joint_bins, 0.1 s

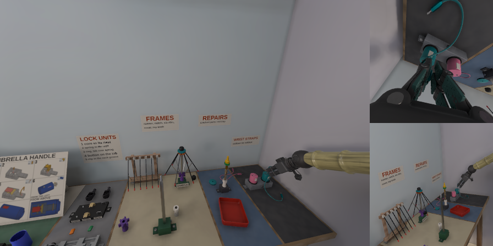R joints 120 32 34 84 -47 -23 -19, 968 -223 144, 48 34 -81, -64 77 -6, 10. Torso joints 660. Base. Camera 136 35 707, 87 36 -33, 38 -92 0

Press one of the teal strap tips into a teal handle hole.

124 129 131 122 130 125 123 1 128 128 128 128
